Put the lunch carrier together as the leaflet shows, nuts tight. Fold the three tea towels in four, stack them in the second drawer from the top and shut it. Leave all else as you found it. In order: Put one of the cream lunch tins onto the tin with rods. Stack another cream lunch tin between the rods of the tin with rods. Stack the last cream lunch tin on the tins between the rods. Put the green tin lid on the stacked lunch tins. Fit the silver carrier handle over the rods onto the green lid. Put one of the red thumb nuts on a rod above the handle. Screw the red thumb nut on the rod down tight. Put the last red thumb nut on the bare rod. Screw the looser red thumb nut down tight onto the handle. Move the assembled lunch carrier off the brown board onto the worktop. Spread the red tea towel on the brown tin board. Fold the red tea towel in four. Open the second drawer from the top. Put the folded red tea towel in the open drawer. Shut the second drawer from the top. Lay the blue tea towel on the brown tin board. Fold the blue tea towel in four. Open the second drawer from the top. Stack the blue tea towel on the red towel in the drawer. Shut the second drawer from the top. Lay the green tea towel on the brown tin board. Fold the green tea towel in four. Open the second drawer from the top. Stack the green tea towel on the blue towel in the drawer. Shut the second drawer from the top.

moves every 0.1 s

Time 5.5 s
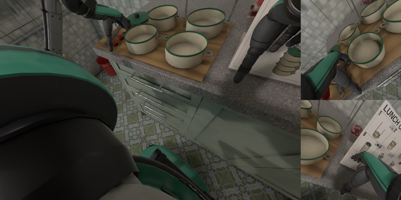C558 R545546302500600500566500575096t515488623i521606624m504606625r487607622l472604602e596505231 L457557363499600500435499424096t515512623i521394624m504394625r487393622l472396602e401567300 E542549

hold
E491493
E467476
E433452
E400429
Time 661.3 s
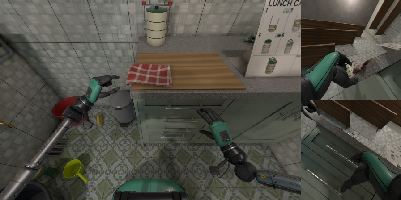C550 R558616317477560576482420558092t515494624i521601626m504603625r487601622l472600604e623546237 L457582349572524565482597484027t515482624i515424626m506456574r490460566l479461559e401591235 E500540

R494512502501504500500t500503501i500497500m500498500r500495500l501496502
R494512502501504500500t500497499i500501499m500498500r500499500
R493511502501504500500t500503500i500496500m500495500r500496500l501494503
R493511502501505500500t500505499r500496500
R493512502501505500500t500508499i500495500m500495500l500496502
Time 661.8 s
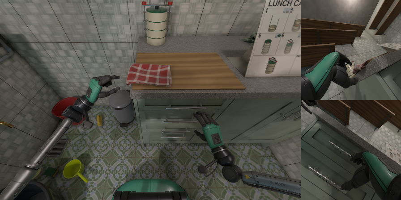C550 R554622319483558579487419557081t515499625i521595626m504596625r487595622l473595607e620555240 L457582349572524565482597484027t515482624i515424626m506456574r490460566l479461559e401591235 E500540

R493512501501504500500t500502499i500496499m500495500r500496500l500496501
R493512501501504501500t500503500i500496500m500495500r500496500l500496502
R494511502502504501500t500504500i500495500m500495500r500496500l500496501
R494511502502504500500t500505500i500494500m500495500r500496500l500495501
R494512501501505500500t500504500m500495500r500496500
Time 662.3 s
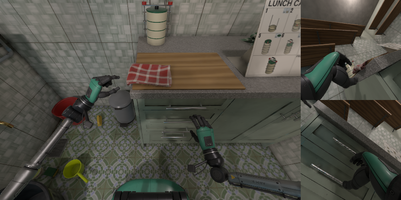C550 R551628320488556582492417555067t515506624i521587625m504589625r488590622l473588609e615564243 L457582349572524565482597484027t515482624i515424626m506456574r490460566l479461559e401591235 E500540

R494512501501505500500t500504500i500495500m500495500r500495500l500495500
R493512502501504500500t500505500i500494500m500495500r500495500
R493512502501504500500m500495500r500495500l500496500
R494512502501504500500t500504500i500495500m500495500r500495500l500496500
R494511502501504500500t500504500i500495500m500495500r500495500l500495500e488513506
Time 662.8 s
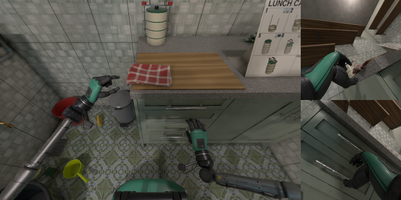C550 R548635321495554584497416554053t515512624i521580625m504581625r488582622l473581609e609573245 L457582349572524565482597484027t515482624i515424626m506456574r490460566l479461559e401591235 E500540

R494510502501504500500t500504500i500495500m500495500r500495500
R494508502501503500500t500504500m500495500r500495500l500497500
R496506500500502500500t500504500r500496500
R498503500500502500500t500501500m499500500
R499501500t501507499i500496500m500499500
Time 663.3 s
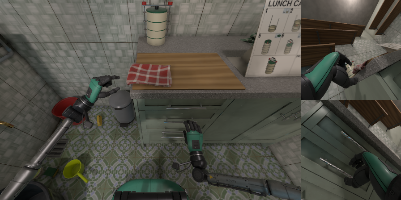C550 R546639322500553585500415553043t515517624i521575625m504575625r488576622l473577609e605578247 L457582349572524565482597484027t515482624i515424626m506456574r490460566l479461559e401591235 E500540

Rt500502500i500499500
R501500500t500504500i500498500m500498500
Rt500499500i500502500m500499500
Rt500499500
Rm500501500
R500500501m500501500r500499500
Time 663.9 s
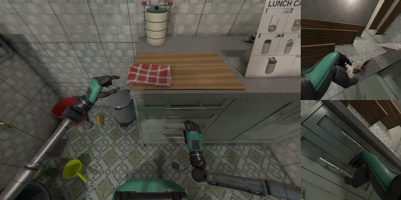C550 R546639322500553585500415553039t515520624i521574625m504574625r488575622l473577609e605578247 L457582349572524565482597484027t515482624i515424626m506456574r490460566l479461559e401591235 E500540

R500501503
R500503506t500502500i500499500m500499500r500498500l500499500
R500506509t500507500i500497500m500498500r500499500
R500508513t500501500i501500500m500500501r500498500l500498500
R500510516t500507499i500496500m500498500
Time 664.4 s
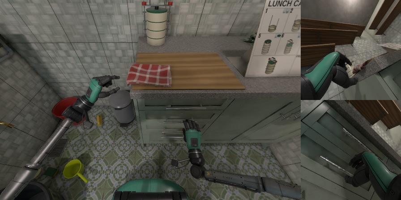C550 R546642326500553585500415553034t515524624i521573625m504573625r488574622l473576609e603579248 L457582349572524565482597484027t515482624i515424626m506456574r490460566l479461559e401591235 E500540

R500510516t500499500i500498500m500498500r500498500l500498500
R500508513t500503500l500498500
R500507511t501508498i500496499m500497499r500498500l500497500
R500506509t500499500i500499500m500499500l500498500
R500505508t500504500i500497500m500498500r500498500l500498500
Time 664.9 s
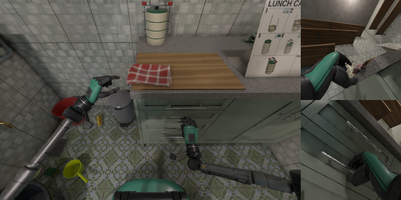C550 R546646333500553585500415553025t516529623i521569625m504570625r488571622l472572609e599582251 L457582349572524565482597484027t515482624i515424626m506456574r490460566l479461559e401591235 E500540

R500504507t499496502i500500501
R500503506t500500501m500499500r500498500l500499500
R500501504t500497500m500499500r500499500
Rm500499500
R500500500t500499500
